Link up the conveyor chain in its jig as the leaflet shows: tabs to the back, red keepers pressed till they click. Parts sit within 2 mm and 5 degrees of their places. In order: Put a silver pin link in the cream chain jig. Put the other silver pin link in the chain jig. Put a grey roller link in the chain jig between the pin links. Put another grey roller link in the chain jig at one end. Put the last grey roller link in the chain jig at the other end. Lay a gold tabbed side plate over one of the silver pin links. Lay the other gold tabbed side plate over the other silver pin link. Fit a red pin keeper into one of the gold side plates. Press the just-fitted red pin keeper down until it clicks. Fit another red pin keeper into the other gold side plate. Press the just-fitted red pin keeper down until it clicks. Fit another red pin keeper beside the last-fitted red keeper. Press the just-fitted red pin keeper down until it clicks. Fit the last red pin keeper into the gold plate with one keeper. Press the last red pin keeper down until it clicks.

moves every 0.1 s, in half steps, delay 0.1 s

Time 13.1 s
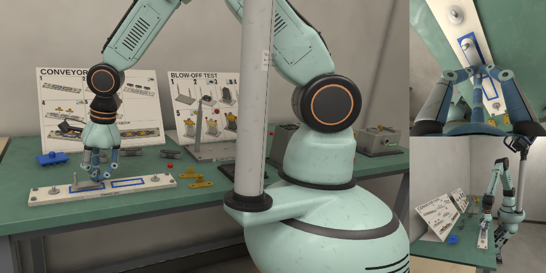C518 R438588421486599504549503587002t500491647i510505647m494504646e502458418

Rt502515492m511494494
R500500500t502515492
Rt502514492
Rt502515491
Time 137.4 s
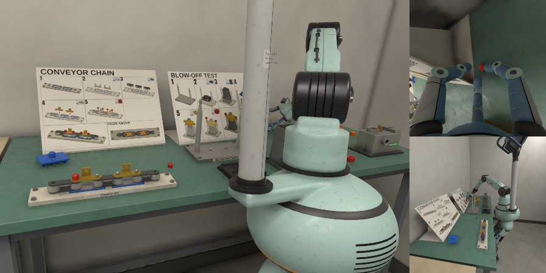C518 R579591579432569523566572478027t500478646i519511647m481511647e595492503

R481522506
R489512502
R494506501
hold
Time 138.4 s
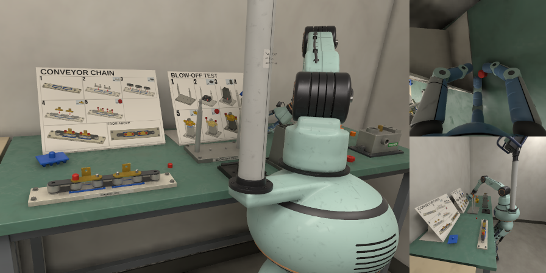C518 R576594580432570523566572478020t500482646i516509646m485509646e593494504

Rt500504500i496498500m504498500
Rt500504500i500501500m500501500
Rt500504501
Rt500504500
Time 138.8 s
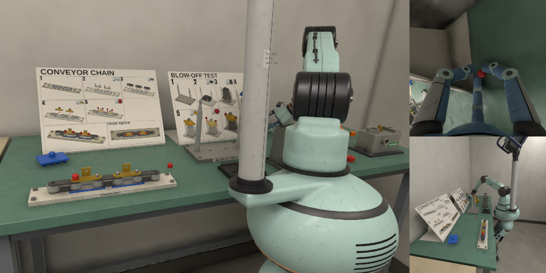C518 R576594580432569523566572478016t500487646i515508647m485508647e593494504

Rt500505500
Rt500505500
Rt500505500
Rt500501499i498499499m502499499
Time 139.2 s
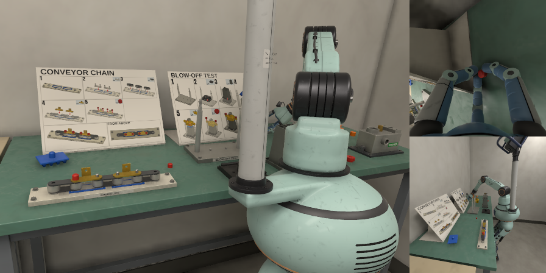C518 R576594580432569523566572478012t500493647i516509647m485509647e593494504

Rt500502497i494497497m506496497
Rt500502498i493496497m507496497
hold
Ri494498498
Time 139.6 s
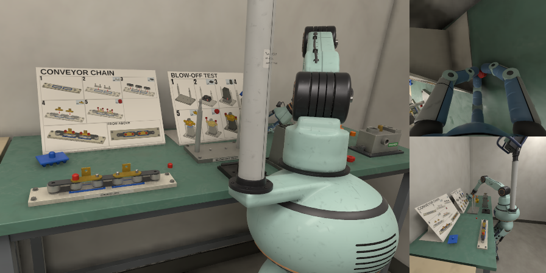C518 R576594580432569523566572478009t500494645i514507646m486507646e593494504

Rt500503499
hold
hold
R500482500t500502499
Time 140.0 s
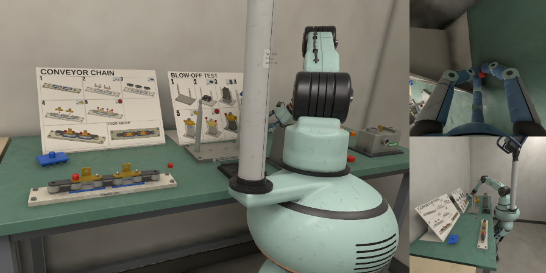C518 R576594580432569523566572478008t500495645i514507646m486507646e593494504

R500460500497500500500
R501426498490500500500
R501398496484498498500
R488388476481494496500
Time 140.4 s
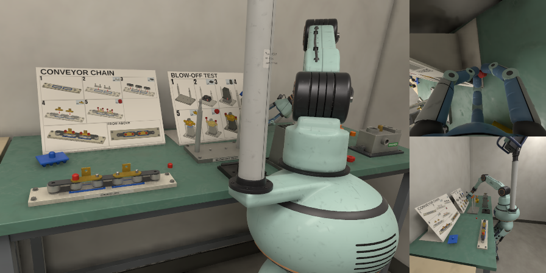C518 R576579580432571518566570473008t500495645i514507646m486507646e592485501

R468392453481488496500
R449408431489482494500
R437424415496480495500
R430438407502478497500m506499498
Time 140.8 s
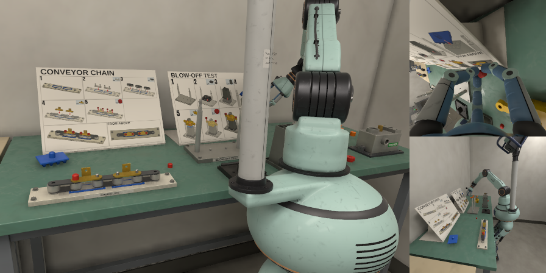C518 R566559565434575506572565476008t500495645i514507646m486507646e584467491

R428444406507476498500
R425446403508474499500
R423446399510474500500
R425450400510476500500m506498497
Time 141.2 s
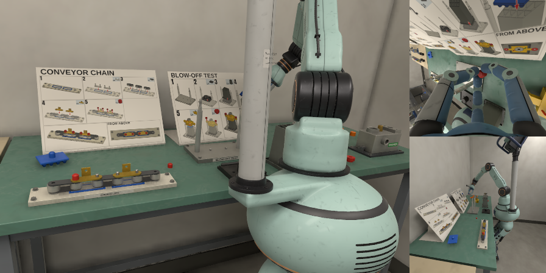C518 R550547545435576500576565493009t500495645i514507646m486507646e574450475

R423452399508476499500
R424456402507476500500
R422458398507476500500
R422462398504480501500i493499497
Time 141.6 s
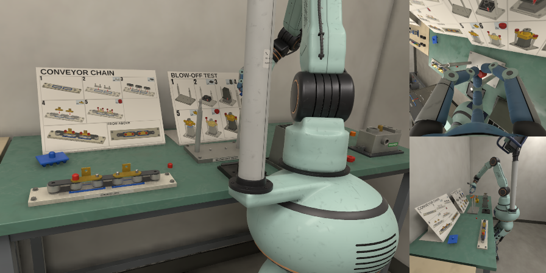C518 R534537523436577494576564510008t500495645i514507646m487507646e566439455

R420466397500482500500m505498498
R420474397494486501500
R421482395490490500500
R424504398480500497500
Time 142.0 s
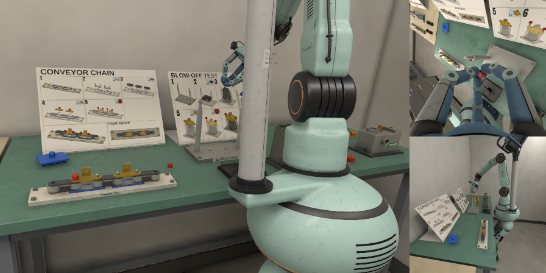C518 R516531501437577486575564516008t500495645i514508646m486507646e563434437

R423526399469508494500
R425544403471506495500
R428556406477502498500
R433562407486494499500
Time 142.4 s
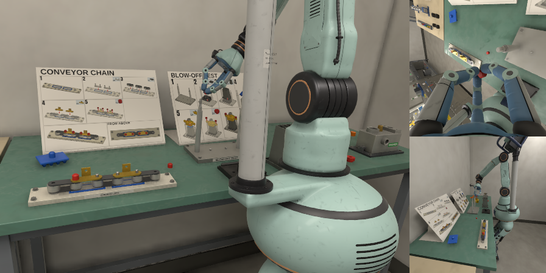C518 R500539479440575474578563501008t500495645i514508646m486507646e562434435

R432564404493486502500i494498498
R433564407501480506500
R433566407506476509500m506498498
R432568404509472512500
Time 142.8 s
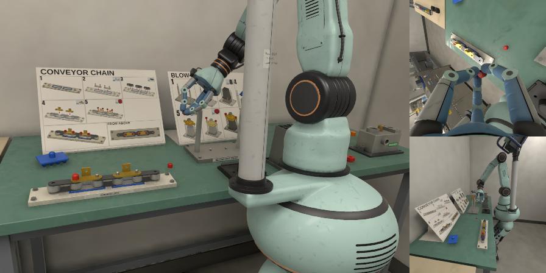C518 R485553458442574465575565511008t500495645i514508646m486507646e555436442

R432568404510470513500i494498497
R434566405512470514500
R437566407512472514500m506499497
R444558418510476513500
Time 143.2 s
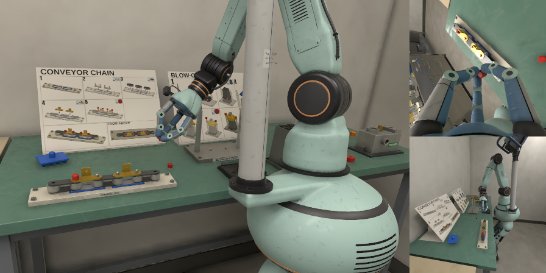C518 R471567438444571459564569532008t500495645i514507646m486507646e537442448

R453550429509478512500
R469534451506484509500
R480522470505490506500
R489512484
